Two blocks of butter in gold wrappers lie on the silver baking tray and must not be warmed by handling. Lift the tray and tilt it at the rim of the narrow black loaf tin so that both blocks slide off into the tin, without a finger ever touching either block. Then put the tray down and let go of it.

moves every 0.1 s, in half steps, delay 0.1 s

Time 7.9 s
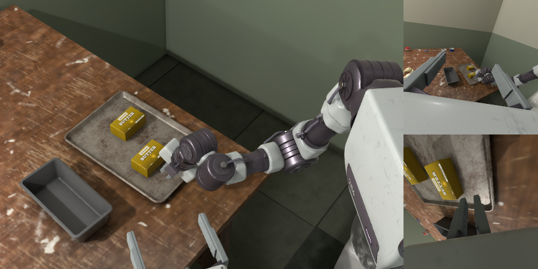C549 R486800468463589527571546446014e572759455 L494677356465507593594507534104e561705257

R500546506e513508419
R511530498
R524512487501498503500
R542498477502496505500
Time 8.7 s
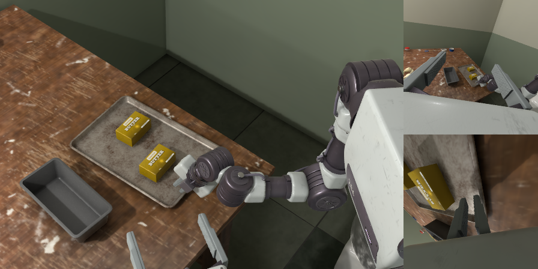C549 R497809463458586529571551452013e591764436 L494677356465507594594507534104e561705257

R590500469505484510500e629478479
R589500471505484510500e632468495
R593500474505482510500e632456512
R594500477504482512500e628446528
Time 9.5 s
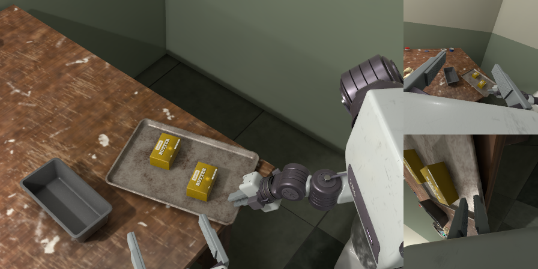C549 R533807452438575523570567474013e643747438 L494677356465507594594507534104e561705257

R597502491502482511500
R598502494502482511500
R597502497502484511500
R587502500502484511500
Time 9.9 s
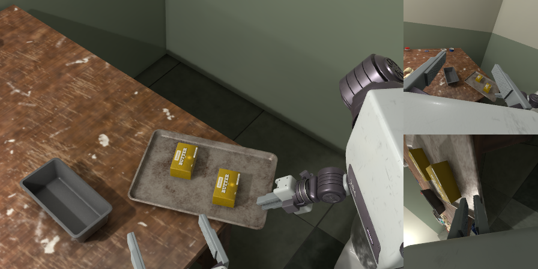C549 R552807449428567517565574484013e660730446 L494677355465507594594507534104e561705257

R570502500501488509509
R535490502500492511500
R503474503501496513518
R501472509502500518500e498490529
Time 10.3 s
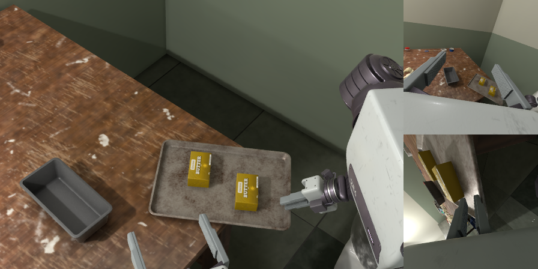C549 R565805449421560511560580491019e667719450 L494677356465507594594507534104e561705257

R520478516502502524507e489490558
R541486522503500531500e488492555
R553490524505500534500e495498519
R554492522505500532500
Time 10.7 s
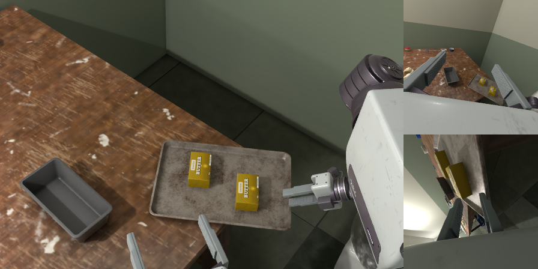C549 R569800452412546512546589493036e666717459 L494677355465507594594507534104e561705257

R551494517504500529510
R532502516502500524500
R514514520501500520510
R501526526503500520500
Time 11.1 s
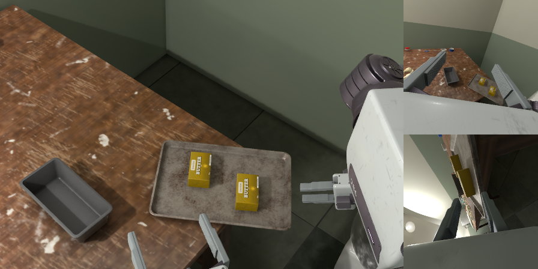C549 R579800455405527513526596496046e666718455 L494677355465507594594507534104e561705257

R502530530504500523500
R502528529502502522500
R504524523501502520500
R503516514501500513500
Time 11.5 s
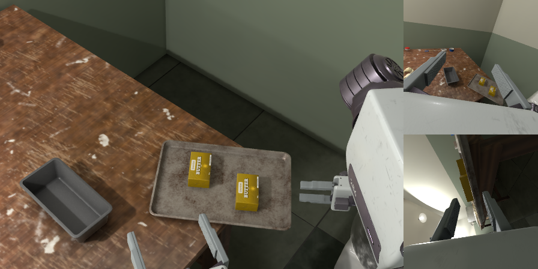C549 R579805461402511514511599498050e660730448 L494677356465507593594507534104e561705257

R502508507500500504500
hold
hold
hold
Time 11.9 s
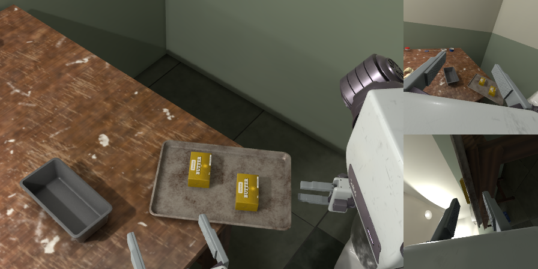C549 R580807462401505514505600499050e656735445 L494677355465507594594507534104e561705257

hold
hold
R501502503
hold
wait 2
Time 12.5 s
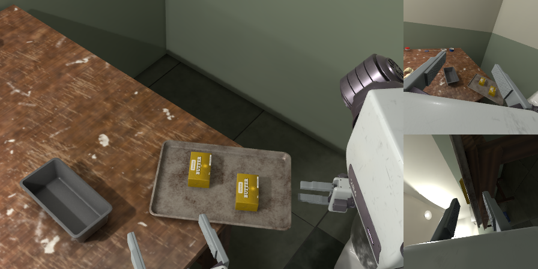C549 R580808463401506514505600499050e656735445 L494677355465507593594507534104e561705257

R482500504500498504494
R462500505502496507488
R444502507502496507500
R438502507500496506488
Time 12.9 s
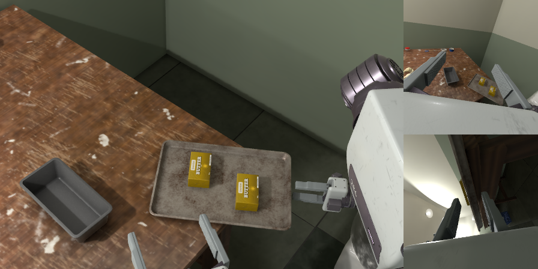C549 R574808463401502512502600500041e654737446 L494677355465507593594507534104e561705257

R433500507
R431500509500500500496
R433500507500500500500
R442500506
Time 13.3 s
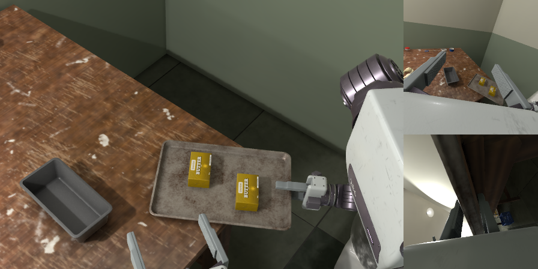C549 R560808465401500511500600500029e648742450 L494677356465507593594507534104e561705257

R460500504
R478498502
hold
hold
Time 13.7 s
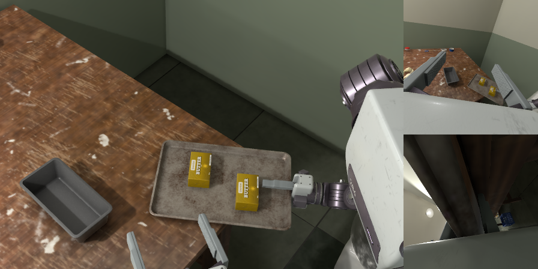C549 R552808466401500511500600500029e644744453 L494677356465507594594507534104e561705257

R502500501
R501500503500500500470
hold
hold
